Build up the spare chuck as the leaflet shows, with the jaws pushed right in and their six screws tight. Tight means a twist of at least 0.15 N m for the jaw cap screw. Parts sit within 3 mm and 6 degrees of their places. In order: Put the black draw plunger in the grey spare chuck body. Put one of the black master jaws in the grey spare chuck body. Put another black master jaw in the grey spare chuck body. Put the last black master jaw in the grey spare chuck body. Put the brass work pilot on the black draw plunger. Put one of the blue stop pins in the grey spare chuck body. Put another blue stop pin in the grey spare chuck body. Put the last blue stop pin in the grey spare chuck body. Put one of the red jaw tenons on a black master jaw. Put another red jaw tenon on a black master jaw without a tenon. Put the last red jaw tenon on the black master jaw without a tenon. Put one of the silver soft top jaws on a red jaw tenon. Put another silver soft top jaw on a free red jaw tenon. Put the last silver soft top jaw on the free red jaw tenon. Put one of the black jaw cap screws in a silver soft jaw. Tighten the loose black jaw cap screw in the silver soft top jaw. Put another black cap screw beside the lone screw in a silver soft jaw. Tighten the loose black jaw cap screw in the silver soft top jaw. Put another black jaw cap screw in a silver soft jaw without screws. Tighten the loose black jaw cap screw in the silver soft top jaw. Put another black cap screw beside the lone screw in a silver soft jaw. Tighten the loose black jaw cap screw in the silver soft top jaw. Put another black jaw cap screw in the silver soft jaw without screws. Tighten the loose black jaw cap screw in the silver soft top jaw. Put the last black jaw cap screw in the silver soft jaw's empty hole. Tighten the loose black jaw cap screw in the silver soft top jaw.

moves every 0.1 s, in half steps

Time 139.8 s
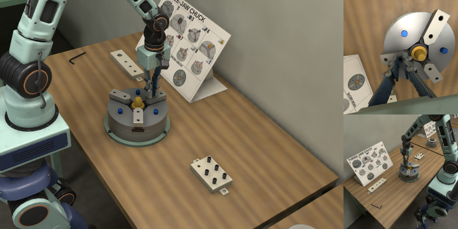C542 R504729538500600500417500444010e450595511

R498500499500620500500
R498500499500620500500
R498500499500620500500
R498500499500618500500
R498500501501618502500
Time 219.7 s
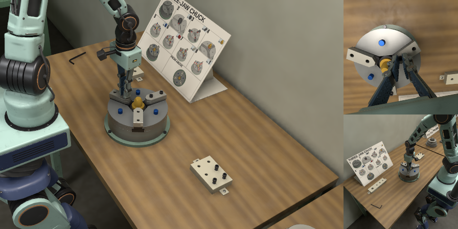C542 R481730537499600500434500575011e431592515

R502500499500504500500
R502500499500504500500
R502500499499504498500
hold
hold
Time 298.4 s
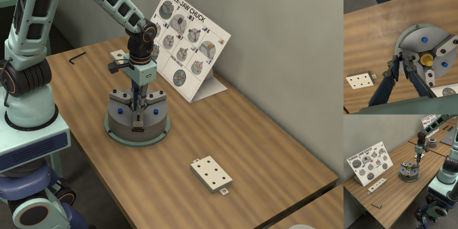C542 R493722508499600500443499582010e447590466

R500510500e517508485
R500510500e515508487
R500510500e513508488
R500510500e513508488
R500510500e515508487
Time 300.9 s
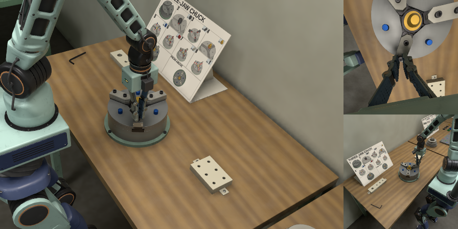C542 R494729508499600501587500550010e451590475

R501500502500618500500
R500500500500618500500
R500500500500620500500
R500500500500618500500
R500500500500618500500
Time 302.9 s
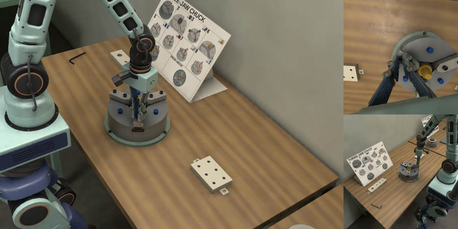C542 R494729508499600500426500568010e444588492

R500500500500574500500
R500500500500564500500
R498500501500558500500
R498500501500548500500e490502530
R498500501500538500500e483506550
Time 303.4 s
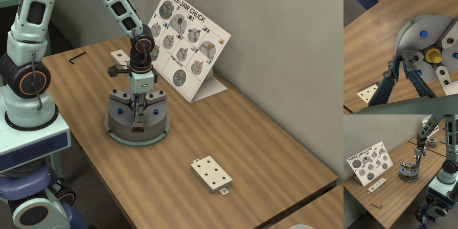C542 R494729508499600500471499596010e443589496

R498500501500528500515e484506546
R500500500500514500509
hold
hold
R500500500498482501500
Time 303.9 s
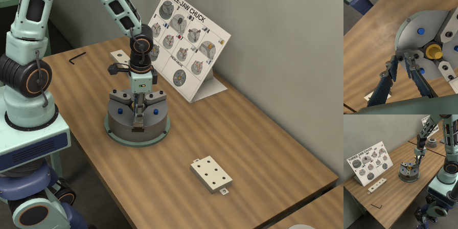C542 R494729508499600500480499598020e441589502

R500500500498450501500e499502504
R500500500500418500500
R500500500500396500500
R501500498500386500500
R502500499500382500500
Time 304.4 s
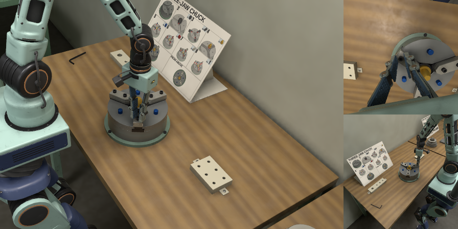C542 R494729508499600499412500547020e442589500

R500500500500382500500
R500500500500382500500
R500500500500382500500
R500500500501380502500
R500500500501380502500
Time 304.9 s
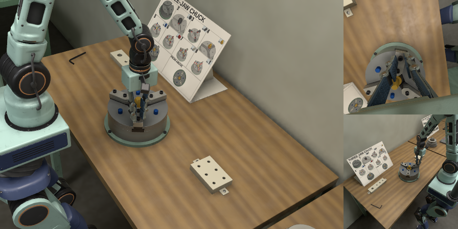C542 R494729508500600499418499442020e443589496

R502500501500380500500
R501500502500380500500
R500500500500380500500
R500500500500380500500
R500500500500380500500
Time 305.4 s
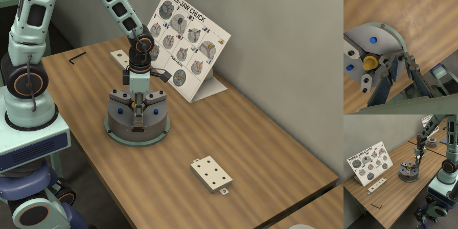C542 R494729508500600500517500401020e444588492

R500500500501382502500
R500500500501382502500
R501500502500382500500
R499500502500382500500
R498500501500382500500
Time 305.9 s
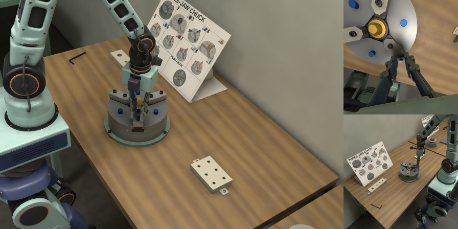C542 R494729508499600500596501472020e445589489

R499500498500380500500
R499500498500380500500
R500500500500380500500
R500500500500382500500
R500500500500382500500
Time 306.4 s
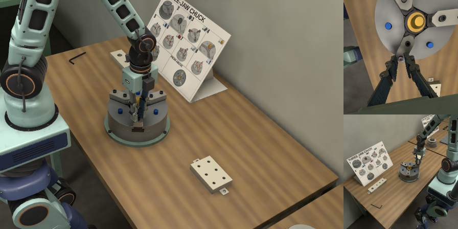C542 R494729508499600500567501574020e447589485

R500500500500382500500
R500500500500380500500
R498500501500398500500
R498500499500428500500
R499500498500458500480
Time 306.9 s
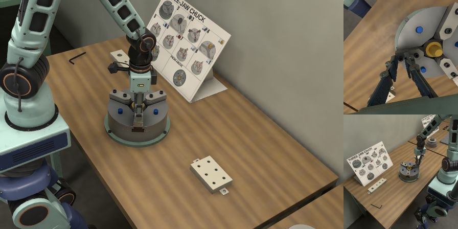C542 R493729508499600500484500599020e448589482

R500500500500482500500
hold
hold
hold
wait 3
R500500500500534500500
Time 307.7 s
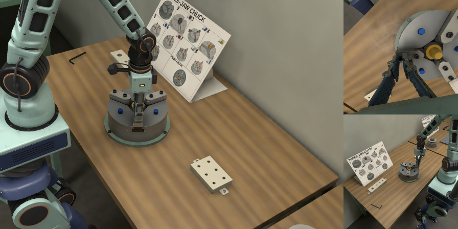C542 R493729508499600499480500598010e448589482

R500500500500570500500
R501500502500594500500
R500500500500608500500
R502500499500618500500
R502500499500618500500
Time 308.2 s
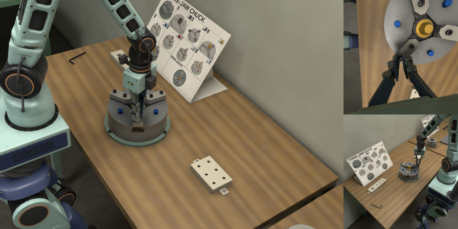C542 R494729508499600500562501578010e447589485

R500500500500620500500
R500500500500620500500
R500500500500618500500
R500500500500620500500
R500500500500620500500
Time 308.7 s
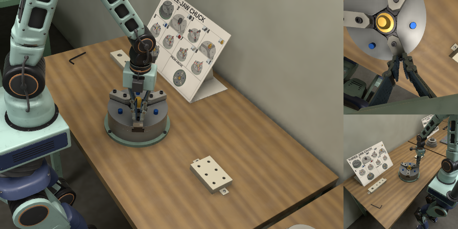C542 R494729508499600501597501477010e446589488

R499500498500620500500
R499500498500620500500
R498500499500618500500
R498500499500620500500
R498500501500618500500
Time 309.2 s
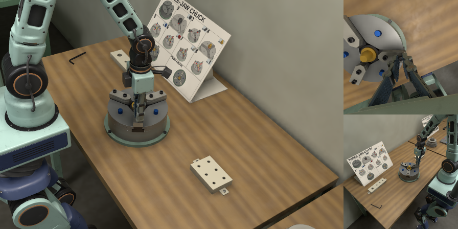C542 R494729508500600500523500403010e444588492

R498500501500620500500
R498500501500620500500
R498500501500618500500
R498500501500618500500
R498500501500618500500
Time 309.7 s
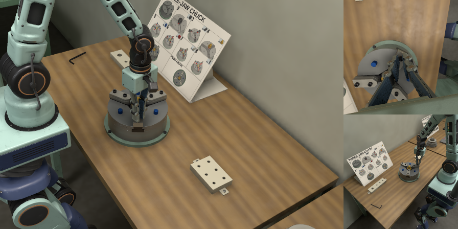C542 R494729508500600499422500437010e443589495

R498500501500620500500
R499500502500620500500
R499500502502620499500
R499500502502620499500e498500509
R499500502500620500500
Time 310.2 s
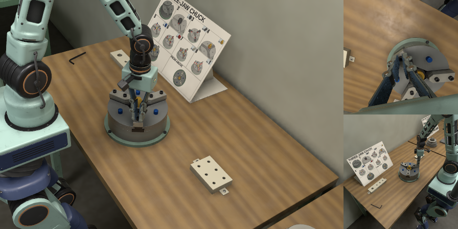C542 R494729508499600500409500542010e442589499

R501500502500620500500
R501500502500612500500
R501500502500588500500
R500500500500558500514e493504519
R500500500500528500509
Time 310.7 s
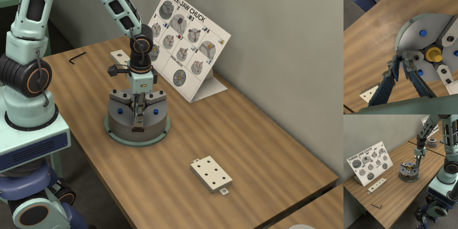C542 R494729508499600500477500597011e441590504

R500500500500508500500
hold
R500500500500494500500
R500500500500468500500
R500500500500434500500
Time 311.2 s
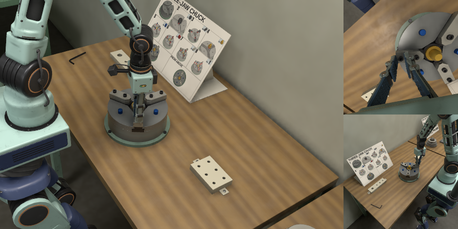C542 R494729508499600500471500596020e441590504

R502500499500408500500
R502500499500390500500
R500500500500382500500
R500500500500380500500
R500500500500380500500
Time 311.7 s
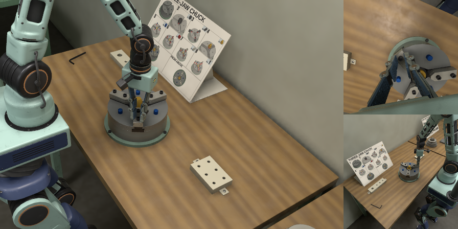C542 R494729508499600499404500527020e442589499

R500500500500380500500
R500500500500382500500
R500500500500382500500
R502500499500382500500
R502500499500380500500
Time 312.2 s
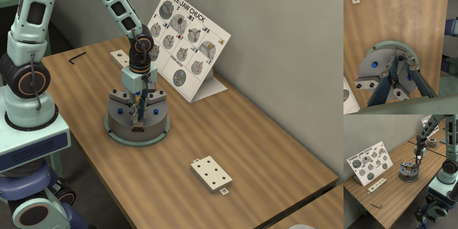C542 R494729508500600499434500425020e443589495

R500500500501380502500
R498500501501380502500
R500500500500382500500
R501500502500380500500
R501500502500382500500
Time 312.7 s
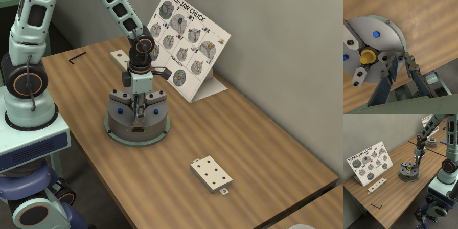C542 R494729508500600500538500408020e445589491

R500500500500380500500
R500500500500380500500
R498500501500380500500
R500500500500382500500
R500500500500380500500
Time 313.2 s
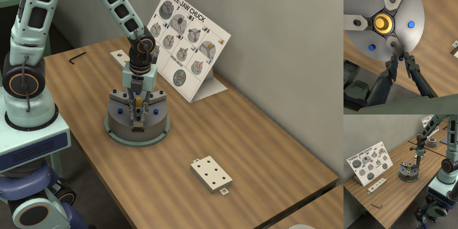C542 R494729508499600501600501494020e446589488

R500500500500380500500
R500500500500380500500
R500500500500380500500
R499500498500380500500
R498500499500380500500
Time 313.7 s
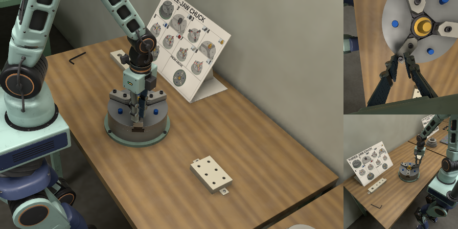C542 R494729508499600500549500587020e448589484

R498500501500386500500
R500500500500412500500
R502500499500442500480
R500500500500472500500
R500500500500490500500
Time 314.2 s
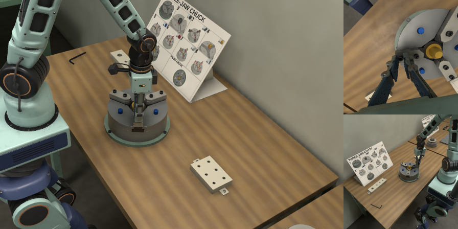C542 R494729508499600500481500598011e449589482

hold
hold
hold
R500500500500534500500
R500500500500570500500
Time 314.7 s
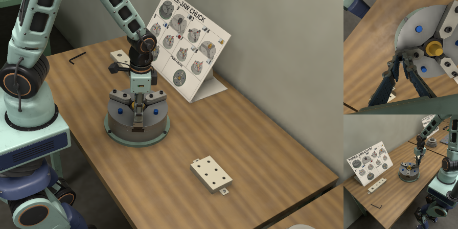C542 R494729508499600500497500600010e449589482

R500500500500594500500
R500500500500610500500
R500500500500616500500
R500500500500620500500
R500500500500620500500
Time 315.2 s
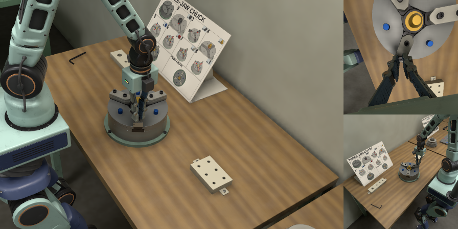C542 R494729508499600500585501552010e447589486

R500500500500620500500
R500500500500618500500
R500500500500620500500
R500500500500620500500
R500500500500620500500
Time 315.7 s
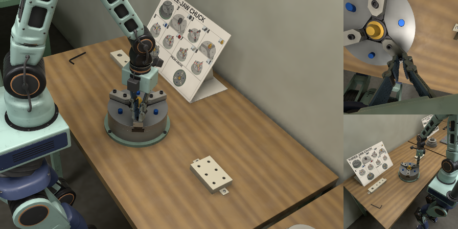C542 R494729508500600501584501446010e446589489

R500500500500618500500
R500500500500618500500
R500500500500618500500
R500500500500620500500
R500500500500620500500
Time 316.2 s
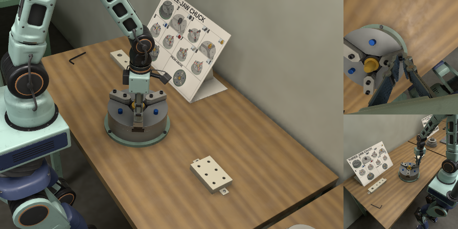C542 R494730508500600500489500401010e444589493

R500500500500618500500
R500500500500620500500
R500500500500620500500
R498500501500618500500
R498500501500618500500
